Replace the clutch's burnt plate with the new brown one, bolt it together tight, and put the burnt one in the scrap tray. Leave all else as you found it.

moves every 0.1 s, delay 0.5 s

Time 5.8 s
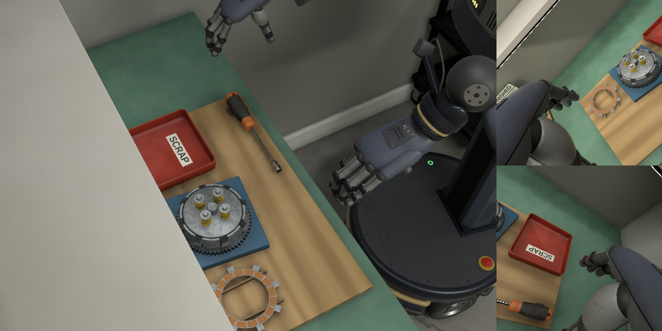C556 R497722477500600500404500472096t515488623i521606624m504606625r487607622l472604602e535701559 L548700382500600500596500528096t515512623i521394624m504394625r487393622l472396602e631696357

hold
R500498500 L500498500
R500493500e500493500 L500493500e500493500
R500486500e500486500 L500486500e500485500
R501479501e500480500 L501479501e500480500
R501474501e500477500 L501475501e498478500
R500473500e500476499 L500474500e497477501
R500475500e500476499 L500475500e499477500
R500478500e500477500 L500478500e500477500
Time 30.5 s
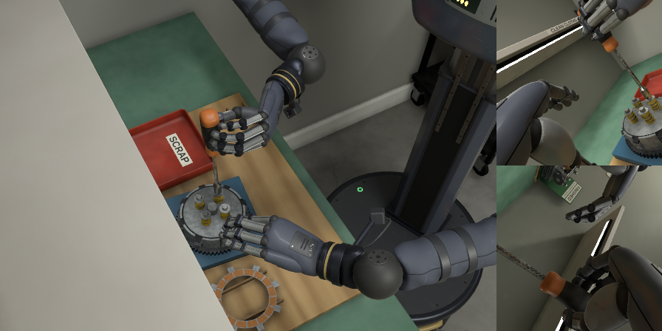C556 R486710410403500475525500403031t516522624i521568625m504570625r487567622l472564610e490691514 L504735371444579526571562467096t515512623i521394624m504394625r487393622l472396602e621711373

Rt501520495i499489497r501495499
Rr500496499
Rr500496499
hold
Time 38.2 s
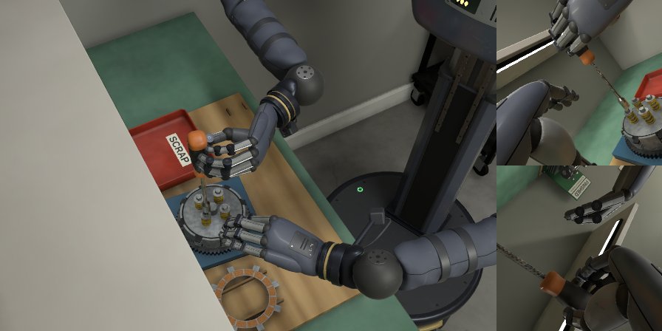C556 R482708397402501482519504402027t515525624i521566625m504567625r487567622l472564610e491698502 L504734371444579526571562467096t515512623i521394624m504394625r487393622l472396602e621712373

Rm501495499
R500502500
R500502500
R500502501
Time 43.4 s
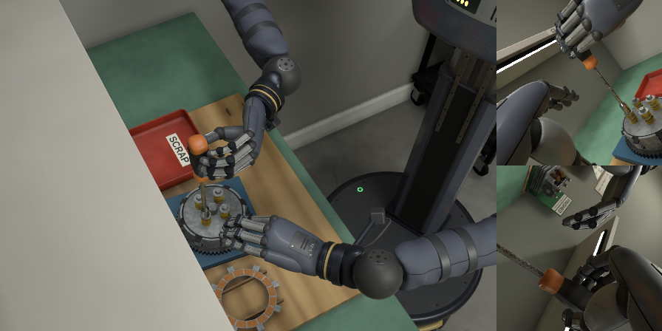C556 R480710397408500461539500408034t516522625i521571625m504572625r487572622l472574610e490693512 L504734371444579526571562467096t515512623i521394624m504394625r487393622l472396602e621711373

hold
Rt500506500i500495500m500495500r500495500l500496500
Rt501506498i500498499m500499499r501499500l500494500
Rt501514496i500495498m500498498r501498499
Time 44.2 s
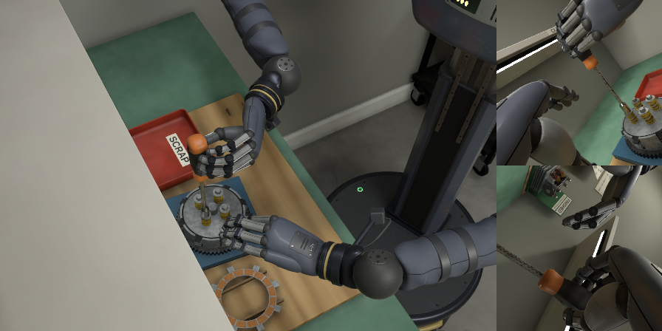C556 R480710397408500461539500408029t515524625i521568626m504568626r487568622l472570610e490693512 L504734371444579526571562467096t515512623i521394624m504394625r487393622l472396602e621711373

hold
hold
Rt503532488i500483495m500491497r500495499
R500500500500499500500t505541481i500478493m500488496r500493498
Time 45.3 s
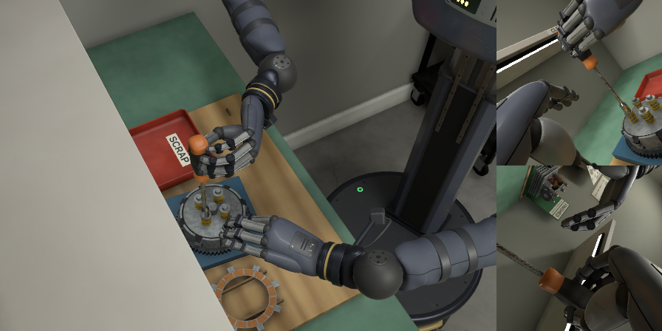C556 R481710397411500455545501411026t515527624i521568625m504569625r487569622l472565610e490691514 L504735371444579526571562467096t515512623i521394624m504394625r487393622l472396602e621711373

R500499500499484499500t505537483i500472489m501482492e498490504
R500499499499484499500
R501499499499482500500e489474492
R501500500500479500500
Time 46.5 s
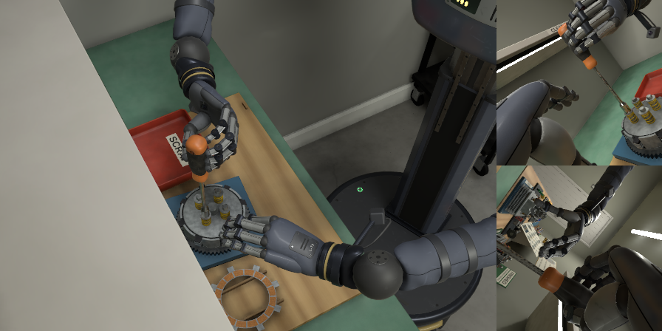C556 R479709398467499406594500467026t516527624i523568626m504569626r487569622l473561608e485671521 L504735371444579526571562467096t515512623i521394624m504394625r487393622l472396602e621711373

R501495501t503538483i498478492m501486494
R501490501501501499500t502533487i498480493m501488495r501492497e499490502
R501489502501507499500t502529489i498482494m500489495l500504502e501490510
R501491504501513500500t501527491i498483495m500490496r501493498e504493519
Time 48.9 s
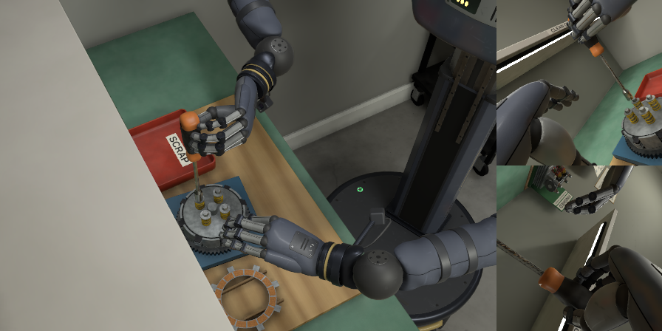C556 R477707406408500462538500408027t516526625i521568625m505568625r487567621l472564609e488683521 L504734371444579526571562467096t515512623i521394624m504394625r487393622l472396602e621711373

R500498500t497522493m500494498r501497499
hold
R501499500
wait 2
R501501500
R501502500500500499500
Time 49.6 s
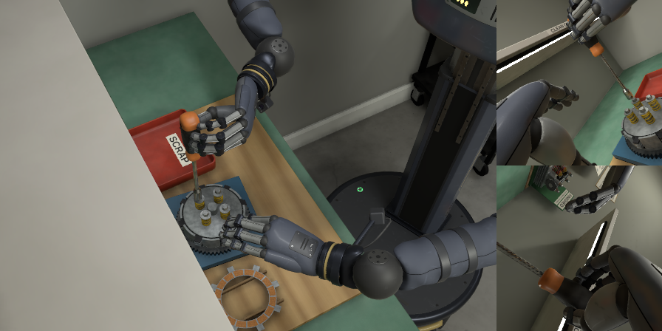C556 R477706406407500462538500407027t515526625i521567625m505568625r488568621l472564609e488684520 L504734371444579526571562467096t515512623i521394624m504394625r487393622l472396602e621711373

hold
R500501500
R500502500
hold
R501501500t499522493i500489497r500497499
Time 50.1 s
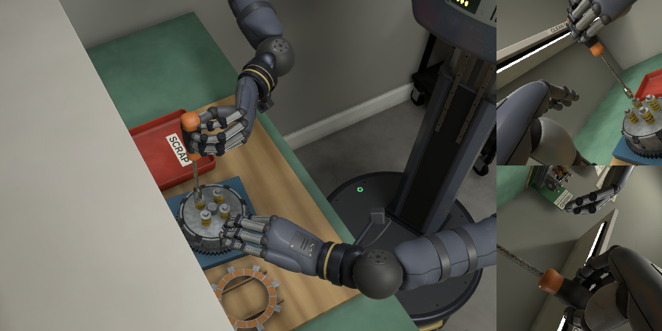C556 R477707406407500462538500407027t514526625i521567625m505568625r488568621l472564609e488684520 L504734371444579526571562467096t515512623i521394624m504394625r487393622l472396602e621711373

R501502500
R500502501
R500502501
hold
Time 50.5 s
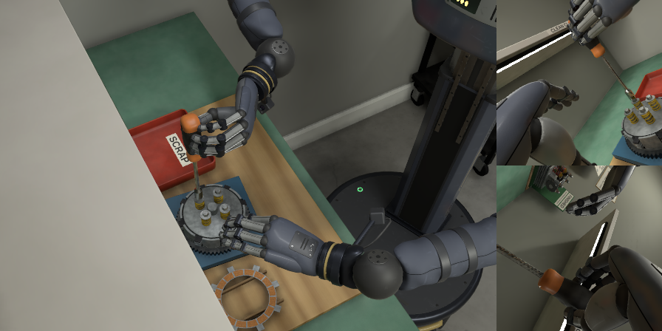C556 R477708406407500462538500407027t514526625i521567625m505568625r488568621l472564609e488684520 L504734371444579526571562467096t515512623i521394624m504394625r487393622l472396602e621711373

hold
hold
R500501500t502533488i499483495m500491497r500496499l501499500
R500502500500498500500t504542481i499478492m500488496r500494498l501498500
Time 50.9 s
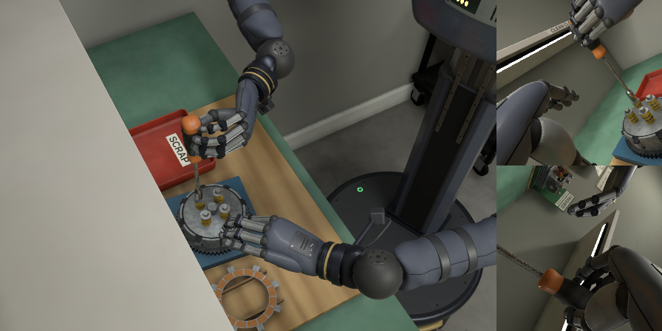C556 R477709406407500462538500407027t514526625i521567625m505568625r487568621l472564609e488684520 L504734371444579526571562467096t515512623i521394624m504394625r487393622l472396602e621711373

R500502501500491500500t504543480i499477492
R499500503500485500500t504543479i499476491m500486495
R499499504499481500500l500498500
R499499503499480500500
R499499502500481500500
R499499501500481500500
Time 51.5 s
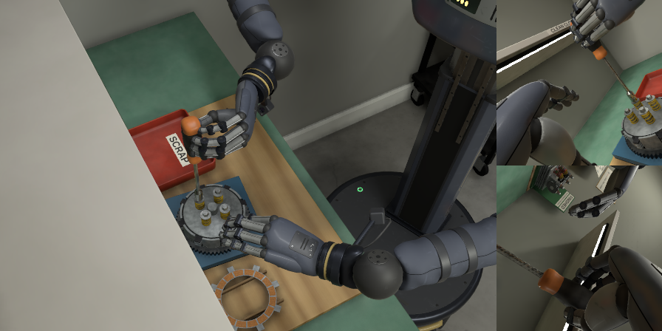C556 R477709406408500461539500408026t515526625i521567625m504568625r487568621l473564609e488685520 L504734371444579526571562467096t515512623i521394624m504394625r487393622l472396602e621711373

R499499501500481500500t503540482i497473490m501483493r501491497l500495499e499486506
R499499501500482500500
R500499501499481499500e494482496
R500499500499479499500
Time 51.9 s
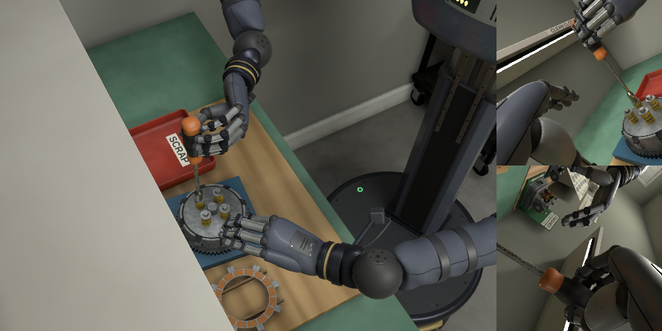C556 R477710407420500440560500420026t515528624i523568626m504569626r487570622l473565609e489678529 L504734371444579526571562467096t515512623i521394624m504394625r487393622l472396602e621711373

R500498500499478500500
R500499501500478499500
R499499501500478499500t504542481r501494498
R498500501500479499500
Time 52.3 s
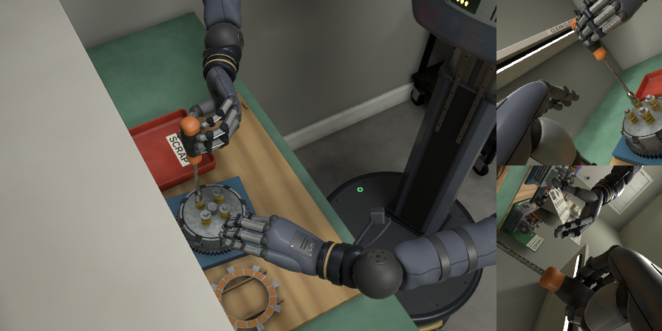C556 R476710407436500423577501436026t515529623i520569626m504570627r487571622l472565609e489673532 L504734371444579526571562467096t515512623i521394624m504394625r487393622l472396602e621712373

R499500501500482500500
R500500500e496497489
R501500500500497499500
hold
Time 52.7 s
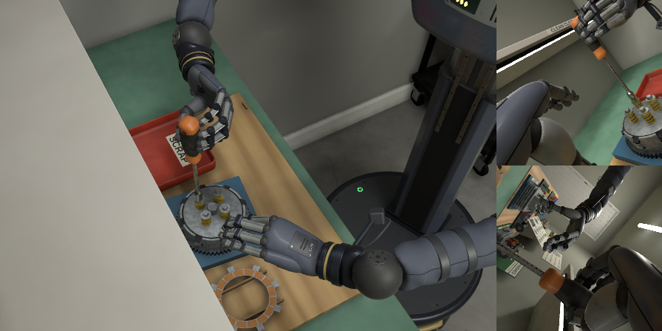C556 R476710407460500408592500460026t514526624i519567626m504568626r487568621l472563609e487668528 L504735371444579526571562467096t515512623i521394624m504394625r487393622l472396602e621712373

hold
R501494500t504541482i501478492m500487495r501495499l500499500
R501489499500501500500t503536486i501481493m500489495r501496499
R504488497500508500500t502532488i500483494m500490496r500497499e502492509
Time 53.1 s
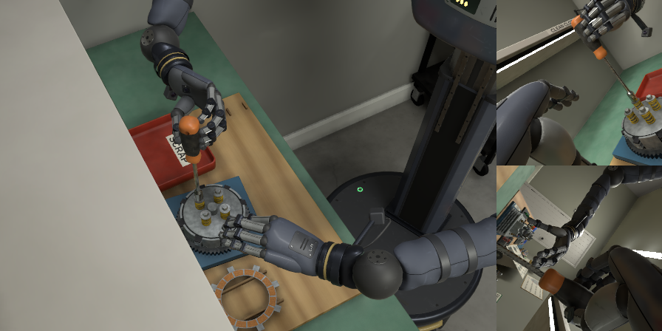C556 R476710407483500401599501483026t514526624i519567626m504568626r487568621l472562609e484667522 L504735371444579526571562467096t515512623i521394624m504394625r487393622l472396602e621712373

R509492497500515499500t501530490i499484495l501500500e504493514
R513496496500520500500t500528491i499485495m501491497r500497500l500501500e506500516
R513498496500522500500t500526492i500486496r501498500e508510517
R512500495500521500500t500525492m501492497e507515512
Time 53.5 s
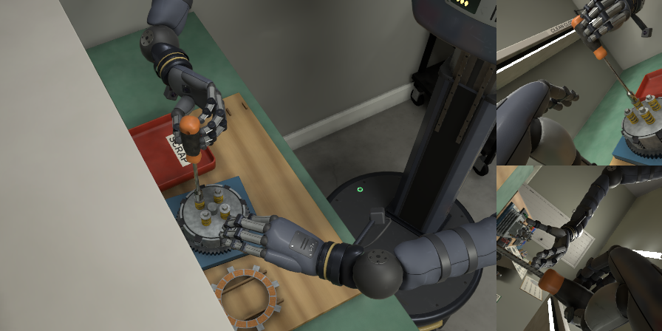C556 R476709407483500401599500483026t514526624i520567626m504568626r487568621l472562609e484666522 L504735371444579526571562467096t515512623i521394624m504394625r487393622l472396602e621712373

R510501496500517500500i499487496r500497499e506517508
R509500496500514500500t500524493e506520505
R508500497500513500500i499488496
R508500497500513500500t500523493
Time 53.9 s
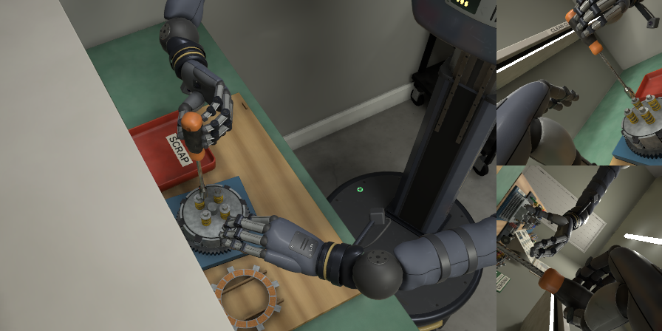C556 R479706406465500406594500465027t515526625i521567626m504568625r487568621l472563609e486665527 L504734371444579526571562467096t515512623i521394624m504394625r487393622l472396602e621712373

R507498496499515501500m500493497r501498500
R509499494500518501500
R509501494501519500500
R511501493501522500500
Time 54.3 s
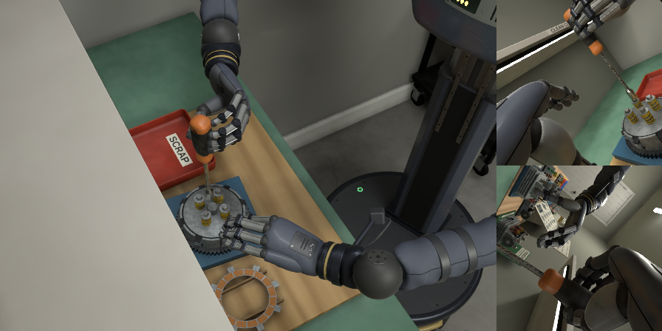C556 R482706404442500419581499442027t515525625i521567625m504568625r487568621l472563609e488672531 L504735371444579526571562467096t515512623i521394624m504394625r487393622l472396602e621711373

R512501492501526500500
R512502492501524500500
R510503495501518500500
R505502498500510501500e504514478
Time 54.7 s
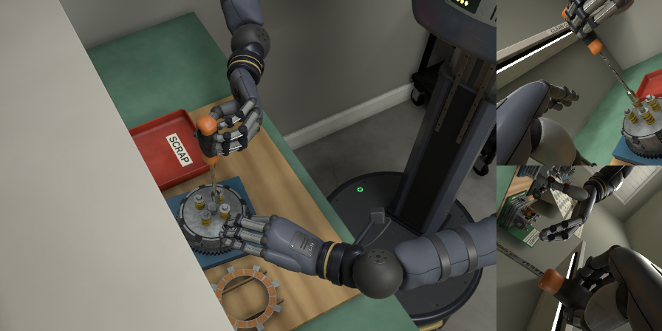C556 R485705403426500433567499426027t515525625i521567625m504568625r487568622l472563609e489678527 L504734371444579526571562467096t515512623i521394624m504394625r487393622l472396602e621711373

R502500500500504501500e501504490
Re500500497
hold
hold
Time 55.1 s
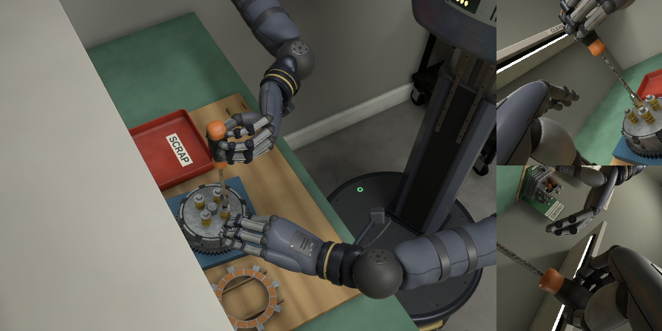C556 R489706401408501461539500408027t515525625i521567625m504568625r488568622l472563609e489690512 L504734371444579526571562467096t515512623i521394624m504394625r487393622l472396602e621711373

R500500499499500501500
R500501499499500502500
R500501500499500503500
hold
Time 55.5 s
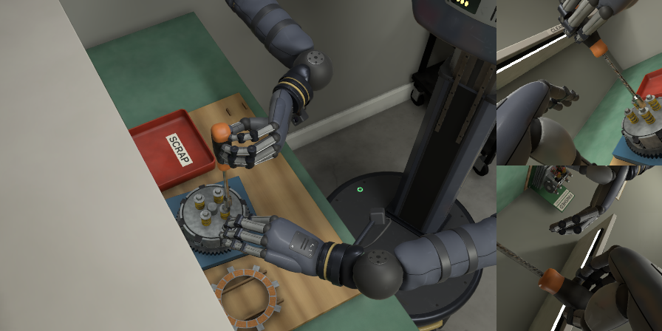C556 R490707401405501470530501405027t515525625i521567625m504568625r488568622l472563609e489694507 L504734371444579526571562467096t515512623i521394624m504394625r487393622l472396602e621711373

hold
hold
R500501500
R500503500
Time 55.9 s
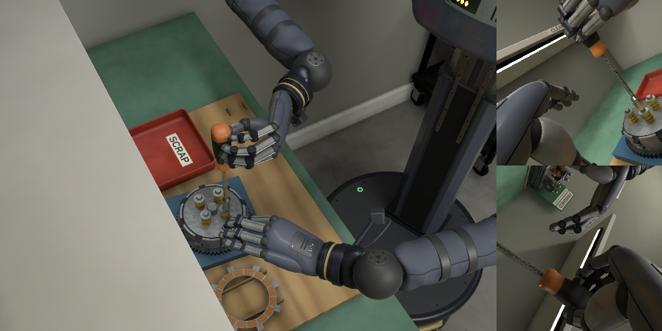C556 R490707401405499470530500405027t515525625i521567625m504568625r488568622l472563609e490694506 L504734371444579526571562467096t515512623i521394624m504394625r487393622l472396602e621711373

hold
R501502500
R501502500
R501502500
R500502500
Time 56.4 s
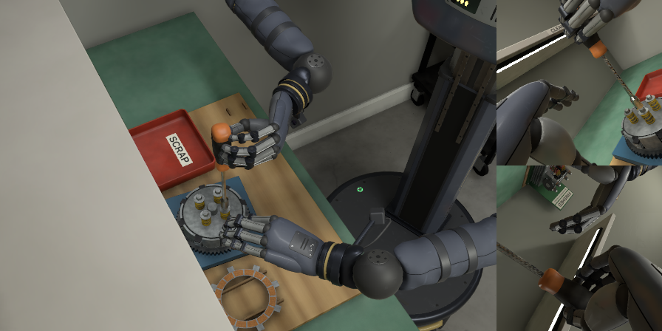C556 R490707401405497470530500405027t515525625i521567625m504568625r488568622l472563609e490694507 L504734371444579526571562467096t515512623i521394624m504394625r487393622l472396602e621711373

R500503500
hold
hold
R500502499501506499500
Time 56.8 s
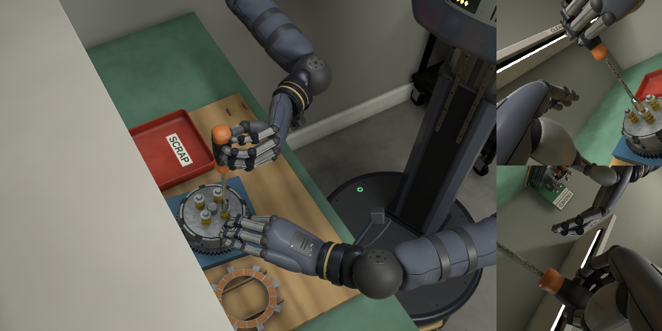C556 R490708401405497470530500405027t515525625i521567625m504568625r488568622l472563609e490695506 L504734371444579526571562467096t515512623i521394624m504394625r487393622l472396602e621711373

R500502498501512499500
R501501497500514500500
R501500497500513501500
R501500499500509500500
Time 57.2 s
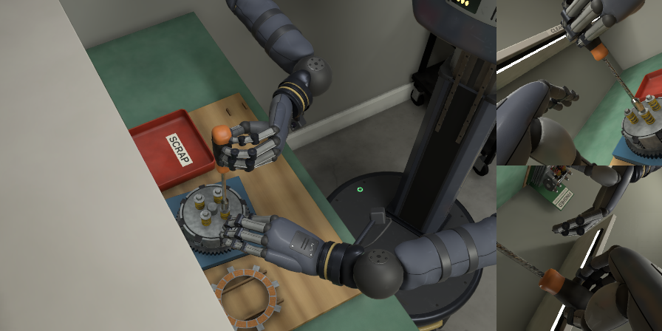C556 R490708401405497470530500405027t514525625i521567625m504568625r487568622l472563609e490695506 L504734371444579526571562467096t515512623i521394624m504394625r487393622l472396602e621711373

Rt502524493i500490498m500494499r500498499
hold
hold
R500502500t502530490i499487496m501493498
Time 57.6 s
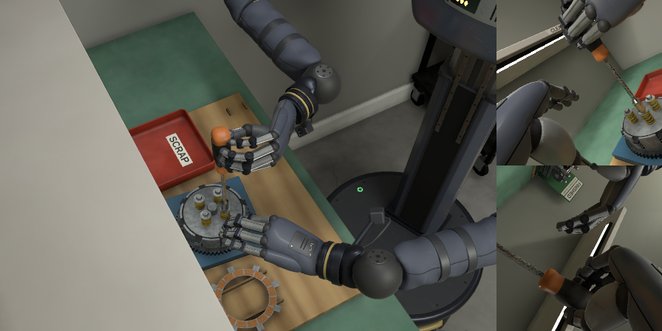C556 R490709400401498483517500401027t514525625i521567625m504568625r488568622l472563609e492700500 L504735371444579526571562467096t515512623i521394624m504394625r487393622l472396602e621711373

R501503500501500500500t504542481i499480493m501489496r500497500l501499500
R500503502501493500500t505546478i499478492m501488496e494491511
R499503504500486500500r500496499l500499500
R498503505500482500500r500495499l500499500
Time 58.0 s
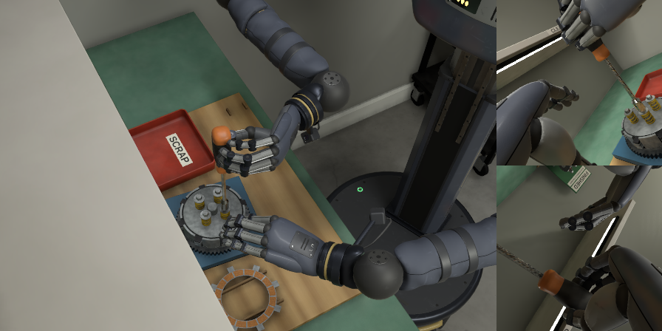C556 R490709400401497490510500400027t515524625i521566625m504567625r487567621l472563609e494702496 L504734371444579526571562467096t515512623i521394624m504394625r487393622l472396602e621711373

R498501504500481500500i498477491m500487495
R499499503500480500500
R500499503500480500500
R499499503500480500500
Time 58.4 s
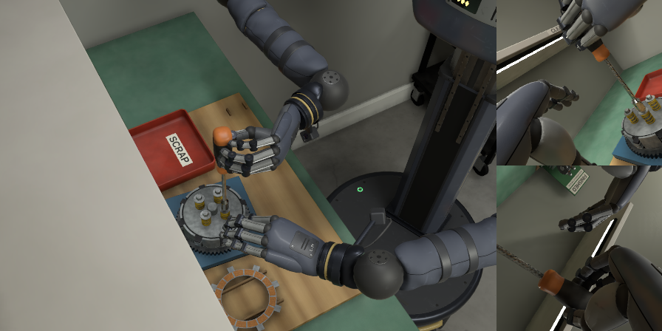C556 R490709400401497485515500401026t514525625i521566625m504567625r487567621l473563609e493701499 L504734371444578526571562467096t515512623i521394624m504394625r487393622l472396602e621712373

R498499502499480500500
R498498502499480499500t505543479i501475491m501485494r501493498l501497500
R499498502499479500500e500481518
R499498502499480500500t505541480r501491497
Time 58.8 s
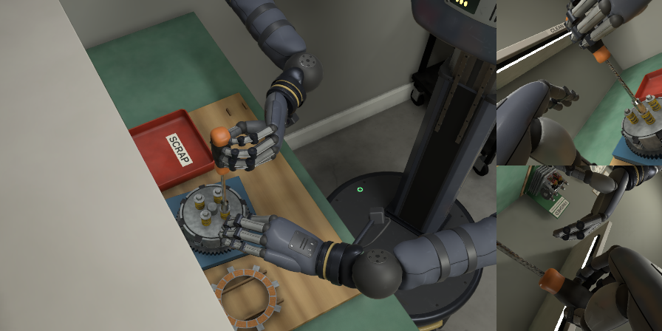C556 R490710401409497459541501409026t515526625i520567625m504568625r487568622l473563609e489691512 L504734371444579526571562467096t515512623i521394624m504394625r487393622l472396602e621712373

R499499501500481500500
R499500501500481500500t504541481l499499499e497485504
R498500501500481500500
R499500501500485499500
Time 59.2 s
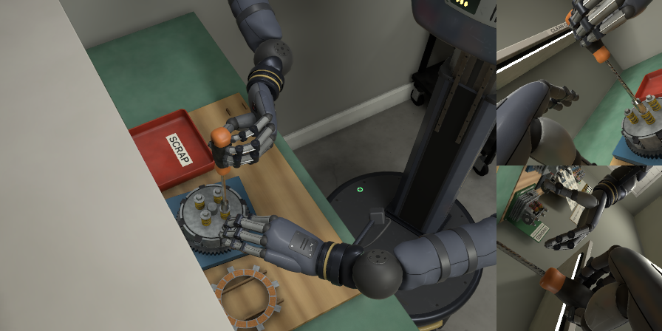C556 R489710401423498436564500423026t514528624i520568626m504569626r486570622l472564609e489683523 L504734371444579526571562467096t515512623i521394624m504394625r487393622l472396602e621712373

R501501501500491499500
R502500500
hold
hold
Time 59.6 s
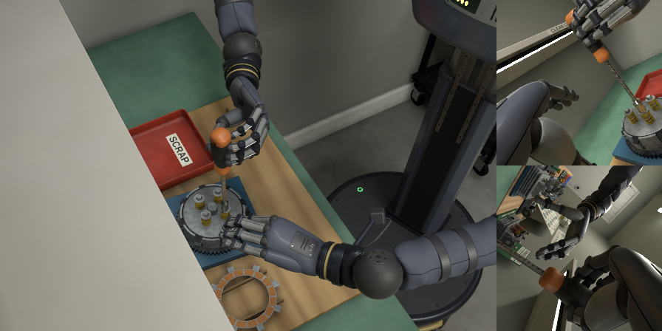C556 R489710401443497418582501443026t516528624i523568626m505569626r487569622l473562609e488677527 L504734371444579526571562467096t515512623i521394624m504394625r487393622l472396602e621711373

R501493500t503537485i497478492m499486495r501493498
R500487502500501498500t502533487i497480493m499487495r501494498l500500501
R497485510500507493500t501530489i497482493m500488495
R494489520500513486500t501528491i499483495m501489496r501495499
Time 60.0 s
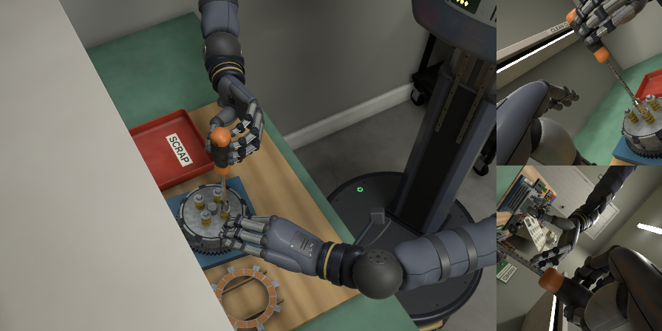C556 R489710401455497411589501455026t516527624i523568626m505568626r487568622l473562608e487673526 L504734371444579526571562467096t515512623i521394624m504394625r487393622l472396602e621711373

R491493528500517481500t500527491i500484495m501490496r501496499l500502500
R489495530500519479500t500526492i500485496m500491497
R488498530500520479500t500525492i499486496
R488499529500520479500m500492497l501501500
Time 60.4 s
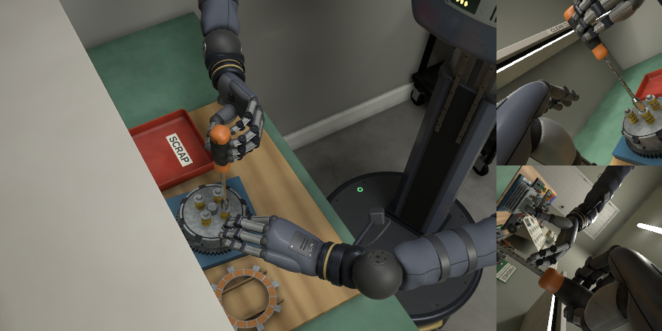C556 R489707402455497411589500455026t516527624i521568626m504568626r487568622l473561609e487672527 L504735371444579526571562467096t515512623i521394624m504394625r487393622l472396602e621711373

R489501529500520479500t501524493i499487496
R492503528500520478500
R495507527500520479500r500497499l500501500
R497512527501519479500
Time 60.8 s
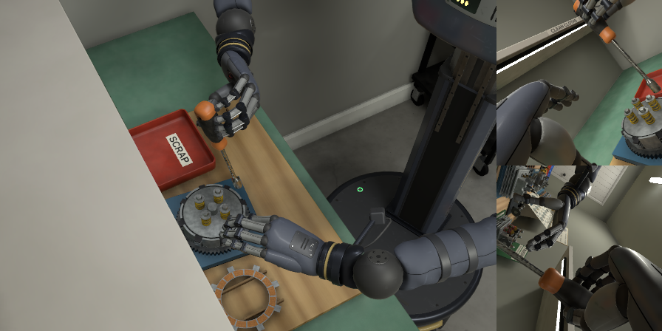C556 R485704413437512423574479436027t515526625i521567625m505568626r487568622l473562609e491668537 L504734371444579526571562467096t515512623i521394624m504394625r487393622l472396602e621711373

R501520528501519479500
R505526529500520479500
R510531528500520479500
R512534527500520479500
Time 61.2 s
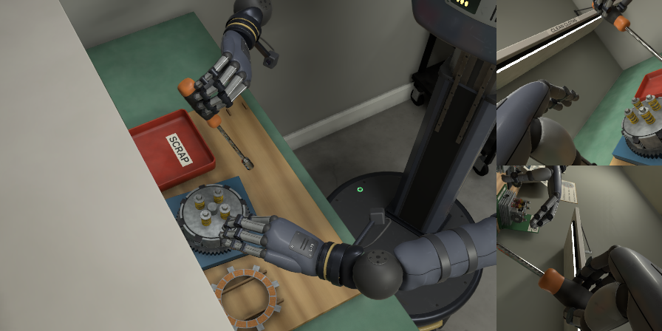C556 R480706426424534444543461419027t515525625i521567625m504568625r488567622l473562609e494662544 L504734371444579526571562467096t515512623i521394624m504394625r487393622l472396602e621711373

R512536526500520478500
R512536526500520478500
R512535526501520479500
R511536527501520479500
